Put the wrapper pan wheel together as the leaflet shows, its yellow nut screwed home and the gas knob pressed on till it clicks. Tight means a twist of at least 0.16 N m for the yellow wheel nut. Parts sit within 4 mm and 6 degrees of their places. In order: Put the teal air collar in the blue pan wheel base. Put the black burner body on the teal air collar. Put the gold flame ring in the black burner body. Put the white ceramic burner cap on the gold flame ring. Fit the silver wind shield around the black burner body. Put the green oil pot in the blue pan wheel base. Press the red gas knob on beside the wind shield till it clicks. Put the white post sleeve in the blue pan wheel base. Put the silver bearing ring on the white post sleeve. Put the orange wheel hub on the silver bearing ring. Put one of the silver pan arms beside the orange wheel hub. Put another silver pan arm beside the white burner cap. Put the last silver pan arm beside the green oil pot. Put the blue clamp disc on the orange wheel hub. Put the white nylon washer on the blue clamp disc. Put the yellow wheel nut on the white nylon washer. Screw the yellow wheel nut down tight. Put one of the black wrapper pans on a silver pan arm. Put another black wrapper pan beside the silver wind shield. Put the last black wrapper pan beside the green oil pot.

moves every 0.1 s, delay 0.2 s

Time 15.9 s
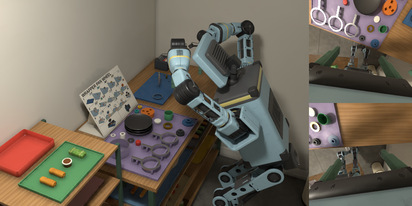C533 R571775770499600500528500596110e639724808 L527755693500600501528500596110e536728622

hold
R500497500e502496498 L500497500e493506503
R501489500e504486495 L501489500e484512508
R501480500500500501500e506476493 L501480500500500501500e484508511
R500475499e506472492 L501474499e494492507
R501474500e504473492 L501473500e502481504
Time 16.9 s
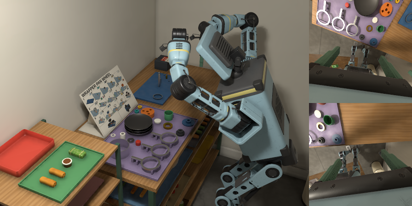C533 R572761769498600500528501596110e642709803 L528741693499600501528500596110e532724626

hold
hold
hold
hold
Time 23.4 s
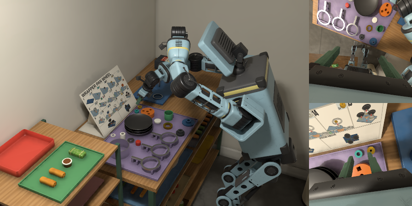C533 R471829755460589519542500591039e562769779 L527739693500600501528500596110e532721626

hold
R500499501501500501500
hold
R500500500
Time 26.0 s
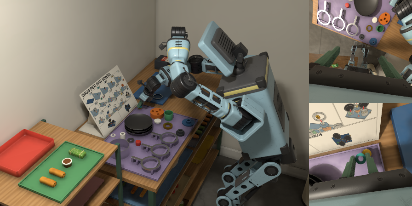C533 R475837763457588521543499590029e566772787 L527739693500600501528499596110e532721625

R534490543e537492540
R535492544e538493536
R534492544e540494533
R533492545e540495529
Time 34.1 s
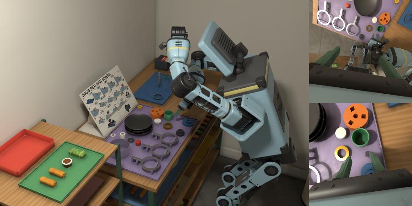C533 R533829724458588521543500590050e569769792 L527739693500600501528500596110e532721626

R504504449e482507451
R503506458
R503510473
R501510487
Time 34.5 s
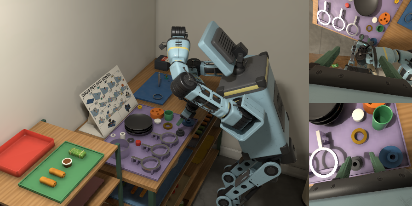C533 R536831702458588520543500590050e559772770 L527739693500600501528500596110e532721626

hold
R500501499
hold
hold
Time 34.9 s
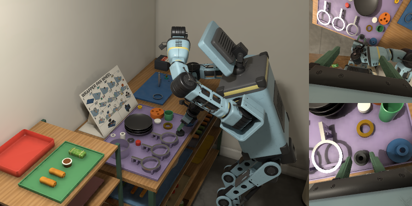C533 R536834697458588520543500590050e557775762 L527739693500600501528500596110e532721626

R499507500
R499513500
R499515499
R500514499
R500509500
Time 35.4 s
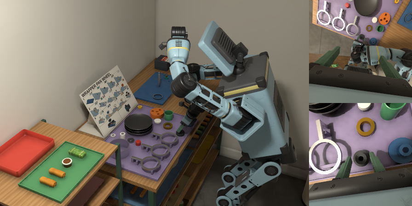C533 R536836697458588520543500590050e558777762 L527739693500600501528500596110e532721625

hold
hold
R500500500500500500460
R500500500500500500460
R500500500500500500460
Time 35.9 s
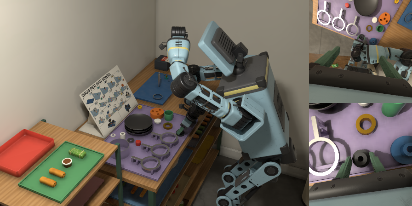C533 R536840696457588520543500590050e558779762 L527739693500600501528500596110e532721625

R500500500500500500467
hold
hold
R500490502
R500480508e500487508
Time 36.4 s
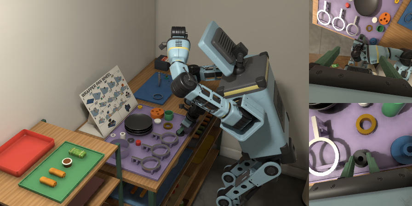C533 R536840696457588520543500590033e558779762 L527739693500600501528500596110e532721625

R498475523e503481523
R497475538e508479538
R496477548
R496480551
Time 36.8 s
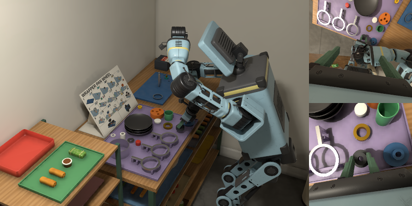C533 R535832703457588520543500590033e558775767 L527739693500600501528499596110e532721625

R495485552
R495489553e528488546
R496494554e532490545
R496497554e536494544
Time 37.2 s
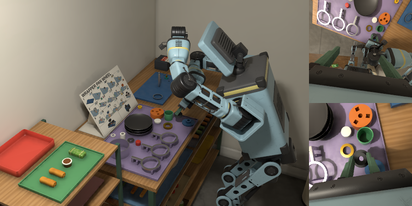C533 R533825726457588520543500590033e567768788 L527739693500600501528499596110e532721626

R496499554e538497540
R495499554e539497535
R495500554e540499531
R495499555e541498528
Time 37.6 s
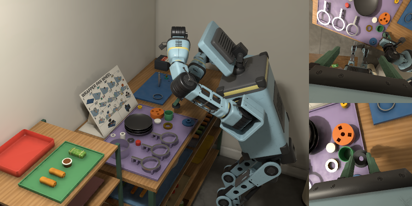C533 R531824750457588520543500590033e582765807 L527739693500600501528499596110e532721625

R496500555e540498524
R496500554e538499520
R495500554e535499516
R495499555e533499513
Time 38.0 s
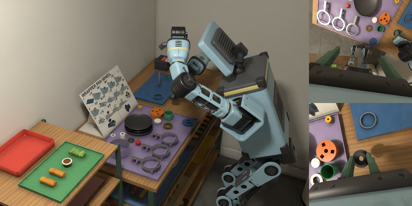C533 R528824774458588521543500590033e599765820 L527739693500600501528499596110e532721625

R495499554e529500510
R495500554e526500508
R496501554e522501506
R496500554e519501505
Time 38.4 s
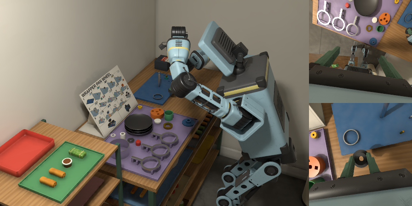C533 R526824795458588521543499590033e613765826 L527739693500600501528499596110e532721625

R495500555e513500503
R495500555
R495499555
R496500554
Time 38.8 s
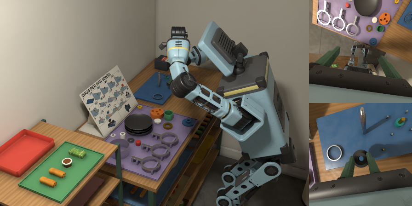C533 R524824822458588521543499590033e621765828 L527739693500600501528499596110e532721626

R495500554
R495500554500500501500
R495500553e488499497
R495501550
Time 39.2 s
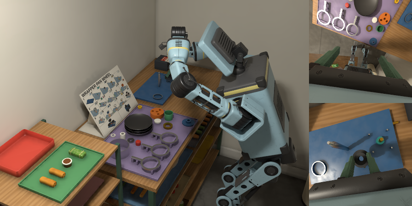C533 R522825843458588521543499590033e622766828 L527739693500600501528500596110e532721625

R496504537
R498508523
R499504510
R500501503
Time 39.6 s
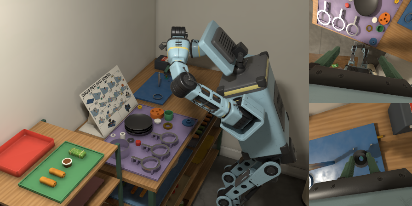C533 R520827865458588520543500590033e615767826 L527739693500600501528500596110e532720625

hold
hold
hold
R500502499
R500504499
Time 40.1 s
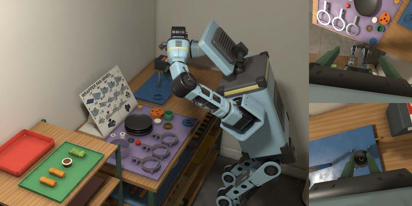C533 R519828866457588521543500590033e614768826 L527739693500600501528500596110e532720625

R500505499
R500504500
R500504500
R500504500
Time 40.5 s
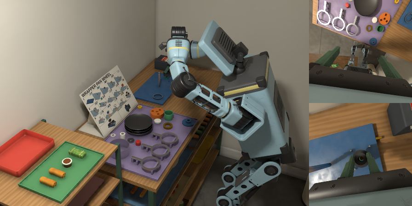C533 R519830866458588521543500590033e614769826 L527739693500600501528500596110e532720625

R500505500
R500505500
R500505499
R500505499
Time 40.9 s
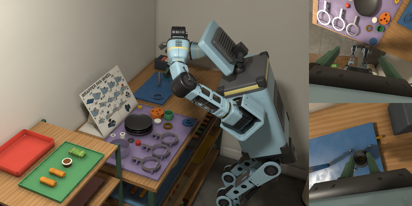C533 R519832866457588521543500590033e613770826 L527739693500600501528500596110e532720625

R500505500
R500504500
R500504500
R500505500
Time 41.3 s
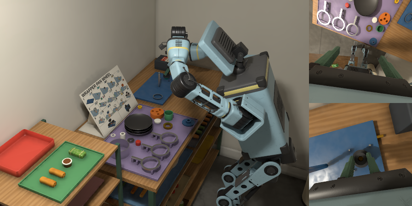C533 R519834866458588521543500590033e613771825 L527739693500600501528500596110e532720625

hold
hold
hold
R500502500499500500512
hold
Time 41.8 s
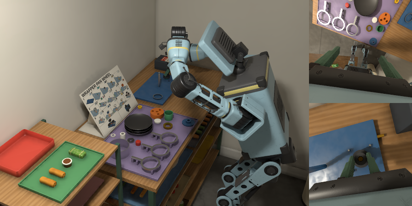C533 R519836866457588521543499590033e612772825 L527739693500600501528500596110e532720625

hold
R500499500
R500495498
R500487495
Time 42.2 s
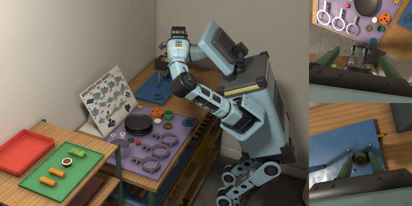C533 R519836866457588520543500590045e612772825 L527739693500600501528500596110e532720625

R500483483500500500503
R500487465
R499491452500500499504e511489504
R500492448
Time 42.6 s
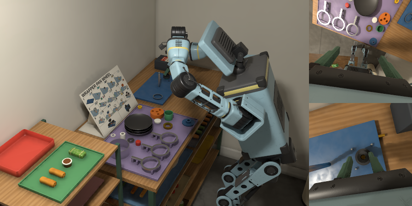C533 R519832863457588520543500590048e615770826 L527739693500600501528500596110e532720625

R499491447500500500503
R499491447
R499492446500500500503
R499492446e492494498
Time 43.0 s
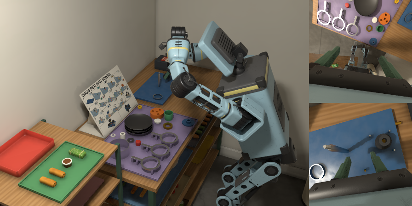C533 R519828844458588521543499590055e619766828 L527739693500600501528499596110e532721626

R499492446499500499503
R499492447
R499492447500500500503
R499492447e479495493
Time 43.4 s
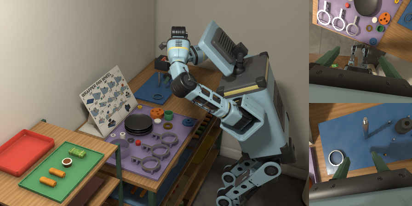C533 R519824817458588521543500590061e616764827 L527739693500600501528500596110e532721626

R499493447500499499504e475495491
R498494447e471495488
R499495446499500500503e470496486
R499495446e468496483
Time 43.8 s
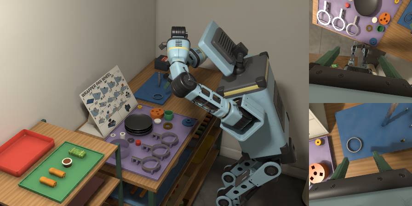C533 R519820794458588521543499590068e607763824 L527739693500600501528500596110e532721626

R499497447500500500500e466497480
R499499447e464498476
R499500446500500499503e464499474
R499501446e463500469
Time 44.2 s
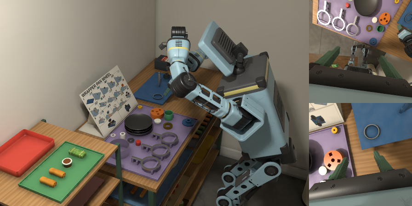C533 R519818770457588521543500590071e593761816 L527739693500600501528500596110e532721626

R499502446e464501466
R499506447e467503465
R499513449e469508463
R499519451e472512462
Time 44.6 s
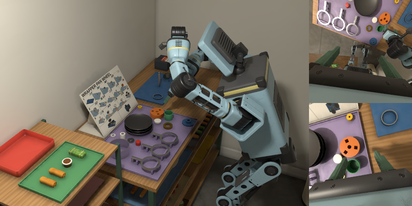C533 R518819747458588521544500590074e578761803 L527739693500600501528500596110e532721626

R499525454e476517462
R498528457500499501500e480519462
R499528466e486519470
R500524479e492515480
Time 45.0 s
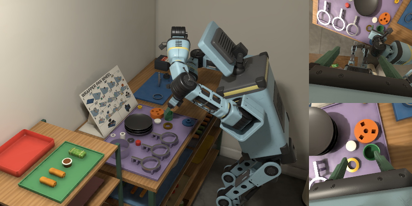C533 R518827725458589521544500590074e565766786 L527739693500600501528500596110e532721626

R500515490
R500506496
hold
hold
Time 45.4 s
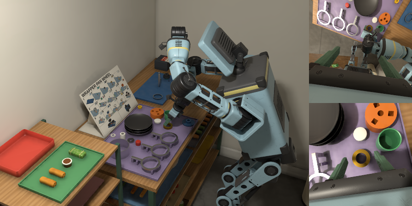C533 R518836714458588521543500590074e561772777 L527739693500600501528500596110e532721625

R499507501
R499513501
R500516501
R500514500
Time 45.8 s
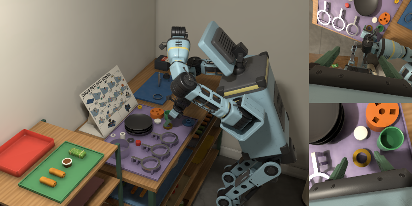C533 R518838714457588520543500590074e561773776 L527739693500600501528500596110e532721625

R500509500
hold
hold
R500500500500500500460
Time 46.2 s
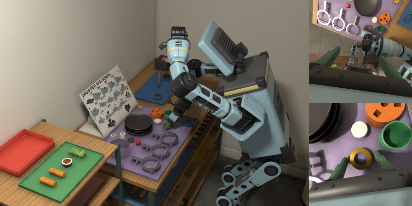C533 R518844714458588520543500590074e562777776 L527739693500600501528500596110e532721625

R500500500500500500460
R500500500500500500460
R500500500500500500490
R500500500500500500490
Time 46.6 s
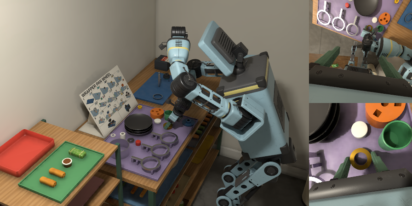C533 R518844714457588520543500590056e562777776 L527739693500600501528500596110e532721625

R500500500500500500490
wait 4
R500490500
R500479500e499486502
R500465501e499477504
R501457505e501475508
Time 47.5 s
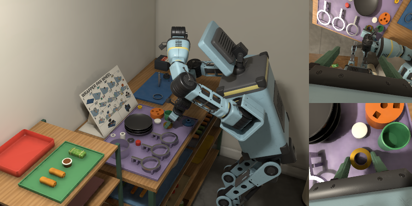C533 R518841714457588520543500590056e562776776 L527739693500600501528500596110e532721625

R501462521e508478521
R501475538e516484533
R500487549e523490541
R501495552e526495540
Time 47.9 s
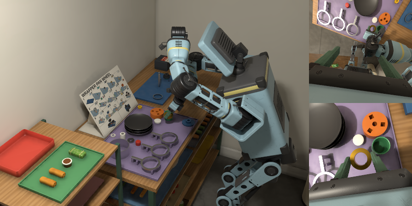C533 R518825721457588520543500590056e563767781 L527739693500600501528499596110e532721626

R501499552e529497539
R501499552e531498537
R501499552e532498533
R502501552e534499532
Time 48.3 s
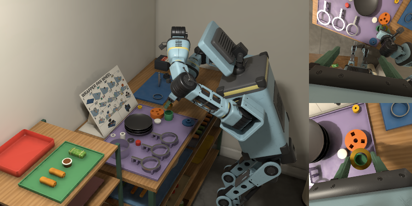C533 R518823743457588520543500590056e574764799 L527739693500600501528499596110e532721625

R501500552e534499528
R501500553e534500525
R500499552500501500500e534500522
R502501552e533501519
